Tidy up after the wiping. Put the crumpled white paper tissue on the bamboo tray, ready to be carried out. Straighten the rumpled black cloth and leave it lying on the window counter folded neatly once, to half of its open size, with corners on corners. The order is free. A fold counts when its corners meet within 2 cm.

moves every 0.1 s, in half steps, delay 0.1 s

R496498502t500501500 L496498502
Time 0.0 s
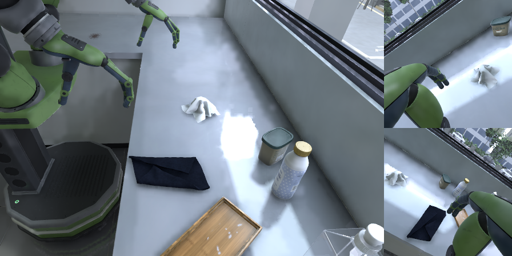C540 R449577366500600500600500509118t515472641i523610644m506610644e339491392 L470590487500600500400500491118t515527641i523390644m506390644e379494545

R509504517500498500500t500506502i500494500m500494500
R526516538500494500500t500511502i500488500m500488500
R545528563500492500500t500511504i500488500m500488500 L499498502
R556536579500490500500t500512501i500488500m500488500
R563538587500490500500t500510500i500488500m500488500
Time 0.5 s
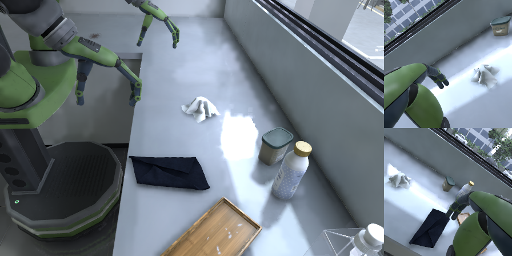C540 R455581373500600500599500513100t515483644i523598644m506598644e343491391 L470590487500600500400500491118t515527641i523390644m506390644e379494545

R564540590498488499500t500505498i500488500m500488500
R565540588499488497500t500504499i500488500m500488500
R565540588501488498500t500506501i500488500m500488500
R565540588501488498500t500508499i500495500m500495500
R564540590500488500500t500508499i500496500m500495500
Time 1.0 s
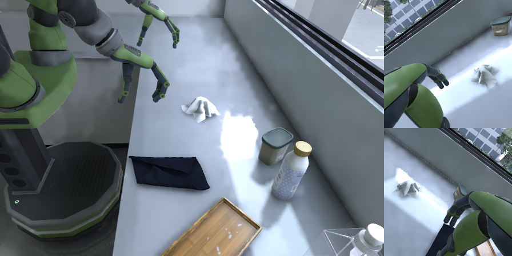C540 R471591393500600500598500522071t515493645i523579644m506579644e360493390 L470590487500600500400500491118t515527641i523390644m506390644e379494545

R564540590498488499500t500506500m500498500
R565540588499488497500
R565540588501488498500t500505501
R565540588501488498500t500501501i500499500m500499500
R565540588500488500500t500504501i500496499m500498499
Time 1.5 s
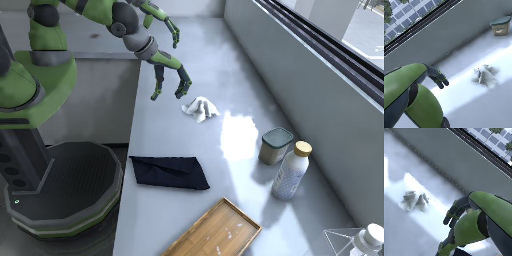C540 R487601413499600500595501531059t515502645i523577644m506577644e380497391 L470590487500600500400500491118t515527641i523390644m506390644e379494545

R565540588501486498500t500502500i500500499m500500499
R565540588501486498500t500503500i500498500m500499500
R565542588501488498500t500507501i500497500m500498500
R563540587498490499500t499500500i500501501m500501501
R562540584499492497500
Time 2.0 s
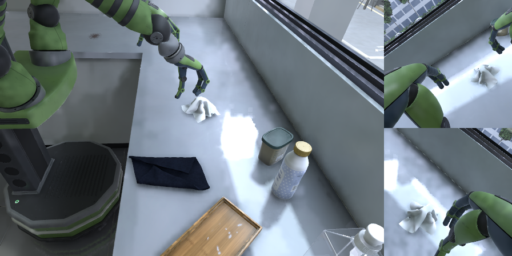C540 R503611433499600500591501541051t515508646i523573643m506574643e401505398 L470590487500600500400500491118t515527641i523390644m506390644e379494545

R556536579499492497500
R551532568501492498500
R542524559501492498500
R535520548501494498500
R521514533500496500500
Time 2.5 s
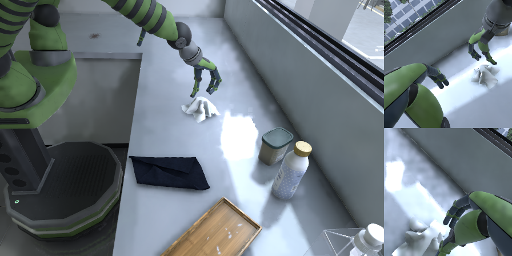C540 R516619450500600500588500547056t515505646i523576644m506577644e416514408 L470590487500600500400500491118t515527641i523390644m506390644e379494545

R509506517500498500500
hold
hold
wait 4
R496496500
hold
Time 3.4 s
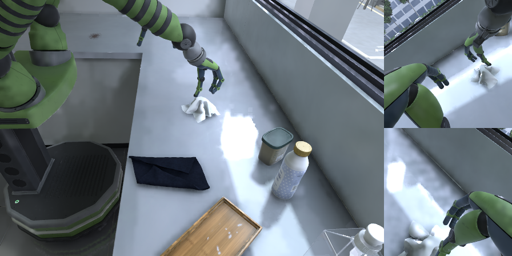C540 R518621453500600500588500548056t515505646i523576644m506577644e420517410 L470590487500600500400500491118t515527641i523390644m506390644e379494545

hold
hold
R498522503
R498548503
R497570505
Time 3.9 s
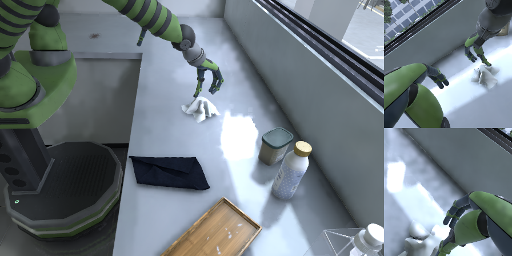C540 R518623453500600500588500548056t515505646i523576644m506577644e420517410 L470590487500600500400500491118t515527641i523390644m506390644e379494545

R498570503
R497564505
R497556505
R497544505
R496534502
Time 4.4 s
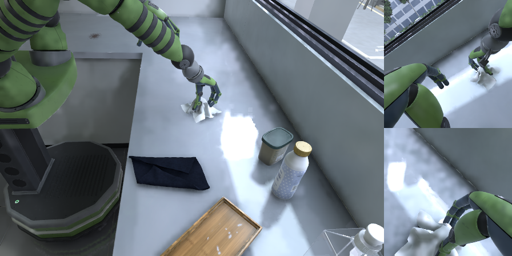C540 R518638454500600500588500548056t515505646i523576644m506577644e426524411 L470590487500600500400500491118t515527641i523390644m506390644e379494545

R497518501
hold
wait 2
Rt501501500
Rt501503500i500497500m500497500
R497496501t500505501i500494500m500495500
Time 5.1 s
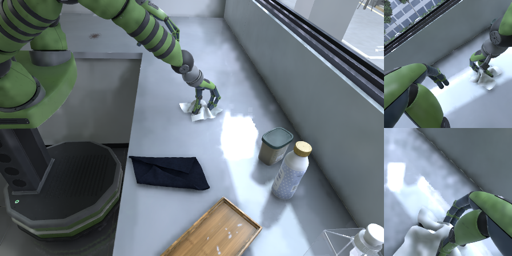C540 R518642454500600500588500548056t515505646i523576644m506577644e428526412 L470590487500600500400500491118t515527641i523390644m506390644e379494545

R497490501m500495500
Rt500505501i500494500m500495500
Rt500504500i500494500m500495500
Ri500494500m500495500
Rt500503500i500494500m500495500
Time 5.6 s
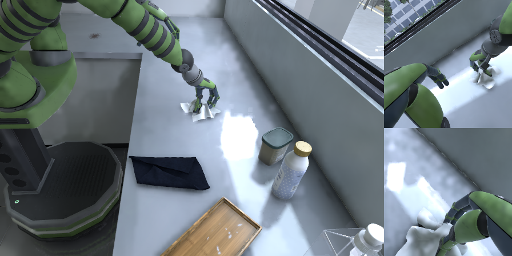C540 R518641454500600500588500548041t515511647i523566644m506568644e427526412 L470590487500600500400500491118t515527641i523390644m506390644e379494545

Rt500505500i500494500m500495500
Ri500494500m500495500
Rt500505500i500494500m500495500
Rt500505500i500494500m500495500
Rt500505500i500494500m500495500
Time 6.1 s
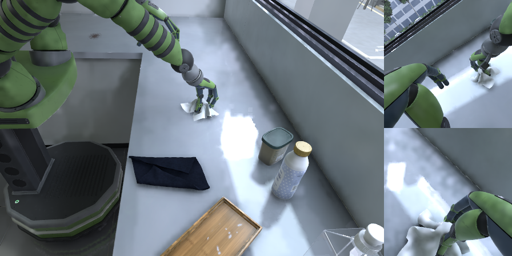C540 R518641454500600500588500548026t515518647i523557644m506560644e427525412 L470590487500600500400500491118t515527641i523390644m506390644e379494545

Rt500505500i500494500m500495500
Rt500505500i500494500m500495500
Rt500505500i500494500m500494500
Rt500505500i500494500m500494500
Rt500505500i500494500m500494500
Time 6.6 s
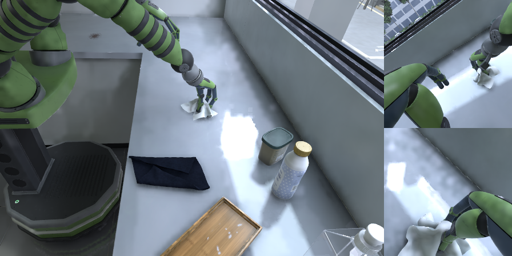C540 R518641454500600500588500548009t515525647i523547644m506552644e427525412 L470590487500600500400500491118t515527641i523390644m506390644e379494545

Rt500505499i500494499m500494499
Rt500504499m500494499
Rt500505500m500495500
R497494501t500501500m500496500
R497474501t500503500i498496499m500500499
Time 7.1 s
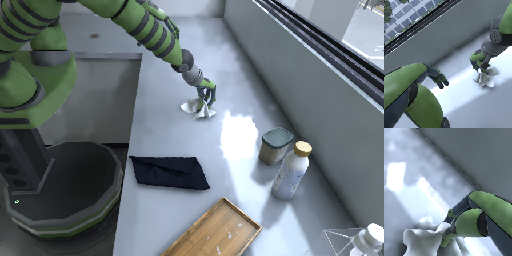C540 R518641454500600500588500548000t515530646i524543645m506544644e427525412 L470590487500600500400500491118t515527641i523390644m506390644e379494545

R497450498t500509499i497493497m500499498
R496432491t501514499i497491496m500498498
R497430482t501514499i497491495
R497436473
R500448468
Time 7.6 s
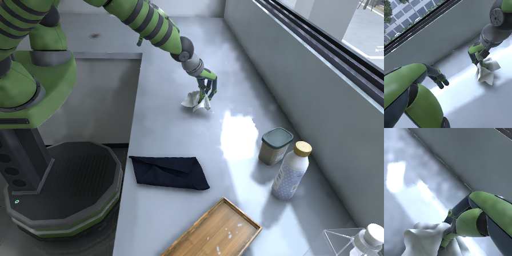C540 R517629452500600500588500548000t514531646i524543645m506544643e423520410 L470590487500600500400500491118t515527641i523390644m506390644e379494545

R498468476
Rm500496498
hold
hold
hold
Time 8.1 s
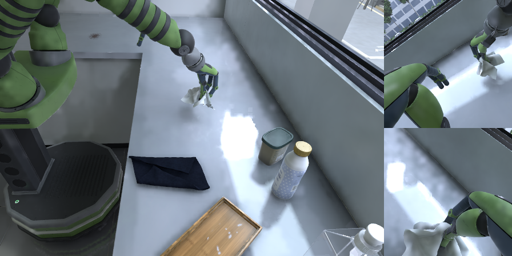C540 R517624448500600500588500548000t514531646i524543645m506544643e419518407 L470590487500600500400500491118t515527641i523390644m506390644e379494545

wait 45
R498496467500510500500
R500494431500522500500
R501494397500532500500
R500494384498536499500
R501494378498538499500
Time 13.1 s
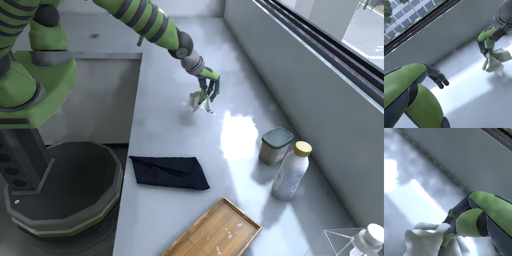C540 R517623437500600500593500538000t514531646i524543645m506544643e417516405 L470590487500600500400500491118t515527641i523390644m506390644e379494545

R501492378498540499500
R501492378500540500500
R501492378500540500500
R500492375500538500500
R499494377498538499500
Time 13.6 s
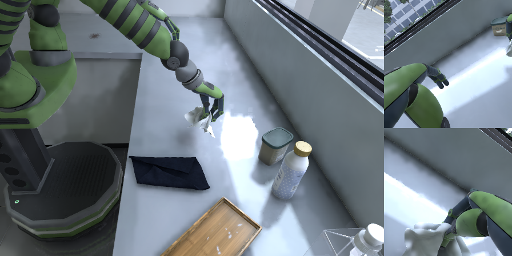C540 R518622408500600500600500507000t514531646i524543645m506544643e413513403 L470590487500600500400500491118t515527641i523390644m506390644e379494545

R501492378498540499500
R502492381498540499500
R501492378498540499500
R499492377498538499500
R499492377500538500500
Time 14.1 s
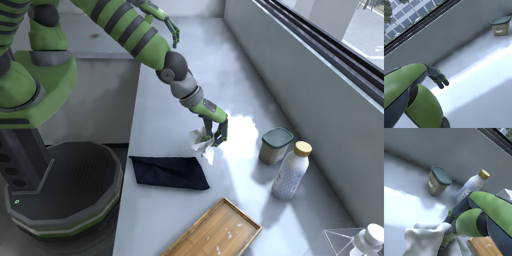C540 R518621379500600500597500475000t514531646i524543645m506544643e414514402 L470590487500600500400500491118t515527641i523390644m506390644e379494545

R501492378499540502500
R501494378497540501500
R502492379498540499500
R499492377498538499500
R500492380498538499500
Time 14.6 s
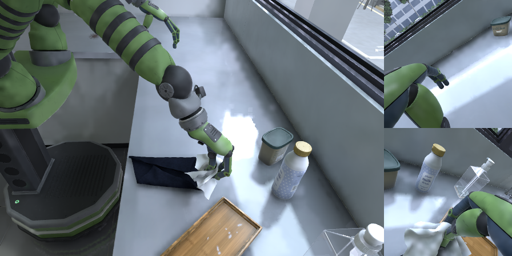C540 R518620350500600500584500446000t514531646i524543645m506544643e419520400 L470590487500600500400500491118t515527641i523390644m506390644e379494545

R499496398498540499500
R500502415498540499500
R500518424500530500500
R499536426498520499500
R497556436
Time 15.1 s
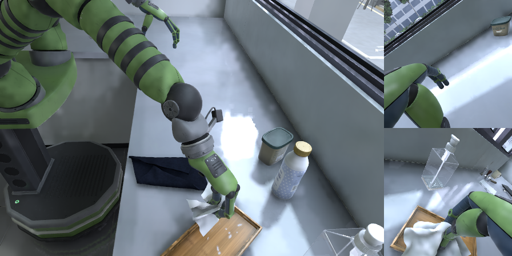C540 R518620327500600500564500423000t514531646i524543645m506544643e427531396 L470590487500600500400500491118t515527641i523390644m506390644e379494545

R498566455
R499564474
R498554487
R499532497500500500500
hold
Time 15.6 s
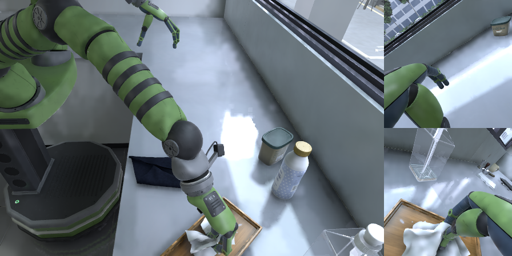C540 R518635316500600500561500421000t514531646i524543645m506544643e431542390 L470590487500600500400500491118t515527641i523390644m506390644e379494545

hold
hold
R497498501
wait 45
Rt501510500i498494497m500500499
Rt501498501i500507499m500510500
Rt500486501i501515499m500514500
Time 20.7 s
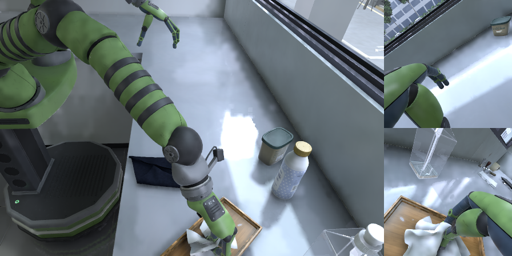C540 R518637316500600500561500421000t515531646i524543645m506544643e431544389 L470590487500600500400500491118t515527641i523390644m506390644e379494545

Rt500482500i500521499m500518500
Rt500485499i500519500m500515500
Ri499511500
Rt500498500i499504500m500504501
hold
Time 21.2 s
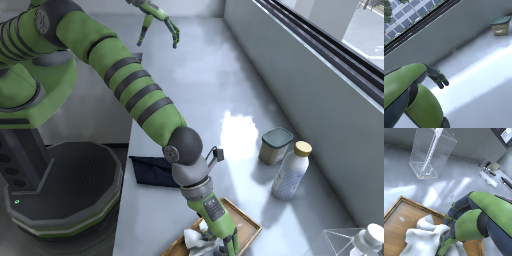C540 R518637316500600500561500421036t515515646i524567644m507567643e431544389 L470590487500600500400500491118t515527641i523390644m506390644e379494545

hold
hold
R498476503
R498444503
R495412509
R492396518
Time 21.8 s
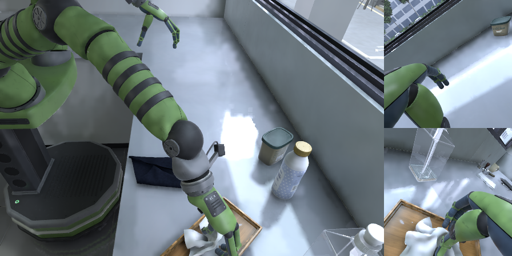C540 R518631316500600500561500421038t515514647i523568644m507568644e431542390 L470590487500600500400500491118t515527641i523390644m506390644e379494545

R485414547
R476450578500502500500
R470490605502504501500
R468514613501506503500
R466526612
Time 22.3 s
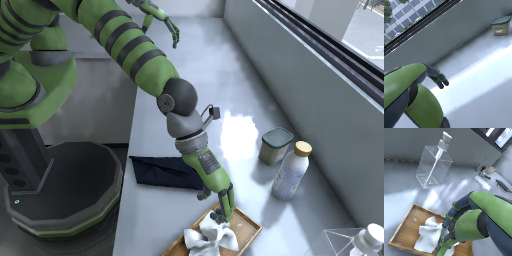C540 R514619331500600500560500420038t515514647i523568644m507568644e425527400 L470590487500600500400500491118t515527641i523390644m506390644e379494545

R466528612501504503500
R464528611502504501500
R467528610
R469526602500504500500
R473524591499504502500
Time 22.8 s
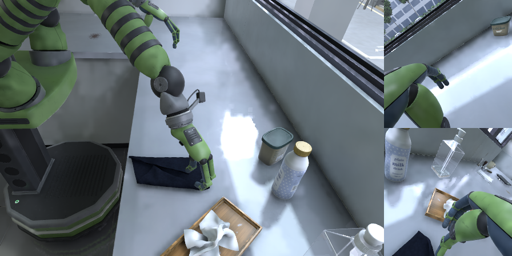C540 R507626357500600501557501418038t515514647i523568644m507568644e424520420 L470590487500600500400500491118t515527641i523390644m506390644e379494545

R478520575
R481516561501502503500
R486508540
R491502520
R496500507
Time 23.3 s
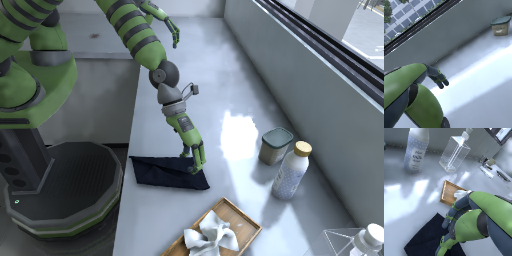C540 R503630371499600501555502417038t515514647i523568644m507568644e423519435 L470590487500600500400500491118t515527641i523390644m506390644e379494545

hold
hold
R497500501
R497520501
R497540501
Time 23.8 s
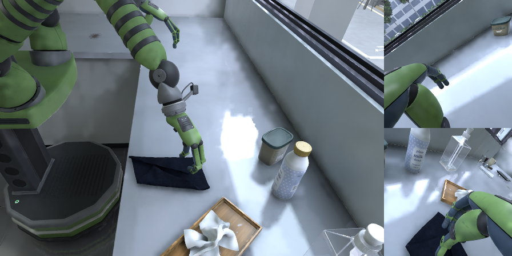C540 R503631372499600501555502417038t515514647i523568644m507568644e423519436 L470590487500600500400500491118t515527641i523390644m506390644e379494545

R498548499
R500540500
R499524502
R499508502
hold
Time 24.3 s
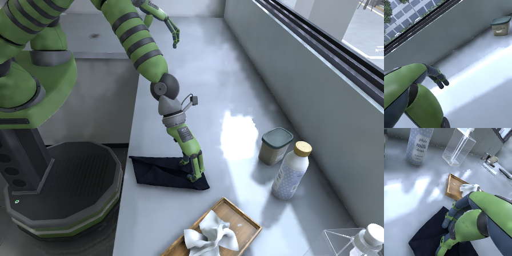C540 R503639372499600501555502417038t515514647i523568644m507568644e427524436 L470590487500600500400500491118t515527641i523390644m506390644e379494545

hold
Rt500505500i500496500m500494500
hold
Rt500505500i500496500m500494500
Rt500505500i500496500m500494500
Rt500505500i500496500m500494500
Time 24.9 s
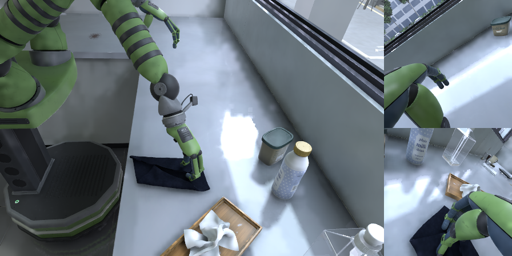C540 R503639372499600501555502417028t515519647i523564644m507561644e427524436 L470590487500600500400500491118t515527641i523390644m506390644e379494545

Rt500505500i500496500m500494500
Rt500505500i500496500m500494500
Rt500505500i500496500m500494500
Rt500505500i500495500
Rt500505499i500495500
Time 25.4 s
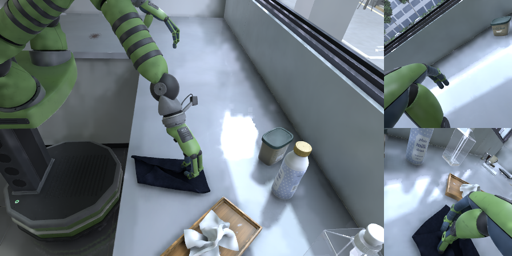C540 R503639372499600501555502417015t515525646i523558644m507552644e427524436 L470590487500600500400500491118t515527641i523390644m506390644e379494545

Rt500505499i500495500
Rt500505499i500495500
Rt500504500i500497499m499496499
Rt501508500i499494498m499493498
Rt501512500i498493497m500492498
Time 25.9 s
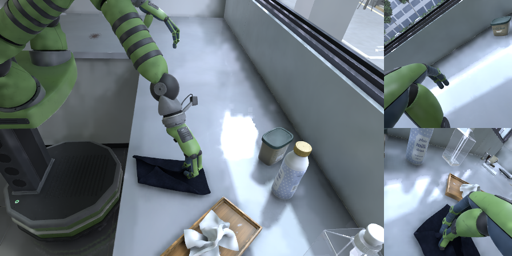C540 R503639372499600501555502417006t515531646i523552644m506551645e427524436 L470590487500600500400500491118t515527641i523390644m506390644e379494545

hold
Rt501510500i499495498m500495498
Rt501509499
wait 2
R497488505t501508500
R497470512t500506500i499497499m500496498
R495454525t500505500
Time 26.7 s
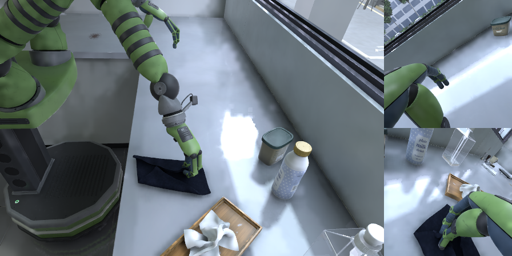C540 R503639372499600501555502417004t515531646i523551644m506548645e427524436 L470590487500600500400500491118t515527641i523390644m506390644e379494545

R493450535t500504500i500498499m500497498
R492456542
R493464544
R494476538
Rt500505500i499497499
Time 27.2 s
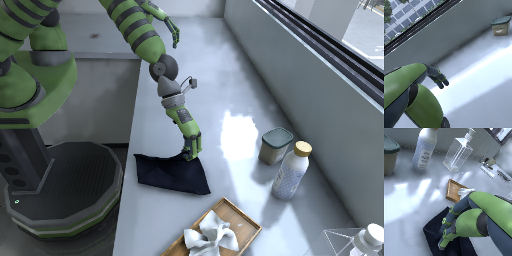C540 R502629381499600501555502417004t515530646i524551644m506548645e421519442 L470590487500600500400500491118t515527641i523390644m506390644e379494545

R498494508
hold
hold
hold
hold
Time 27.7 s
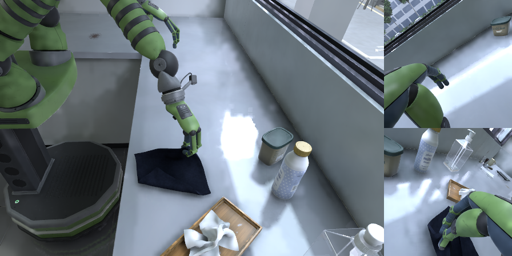C540 R502628382499600501555502417004t515531646i523551644m506548645e420518444 L470590487500600500400500491118t515527641i523390644m506390644e379494545

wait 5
R495508525
R494518550
R493534565
R494542559
R495544545
